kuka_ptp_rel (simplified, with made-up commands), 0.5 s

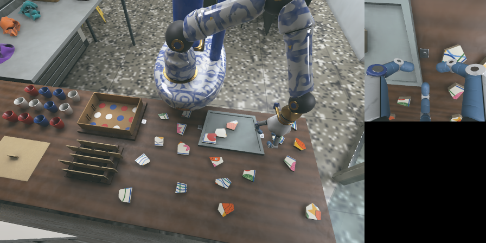R joints -90 55 -35 98 41 43 -29, 270 425 42, 1 -5 -100, 46 89 -4, 49, tips 0 -33 134, 28 16 133, -28 16 133. Torso joints 588. Base. Camera 684 108 753, -52 -8 -85, -15 99 0

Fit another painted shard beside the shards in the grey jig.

PTP_REL {A1 2.73, A2 13.25, A3 0.28, A4 -31.17, A5 -3.00, A6 13.56, A7 4.51}
GRIP(49.3)
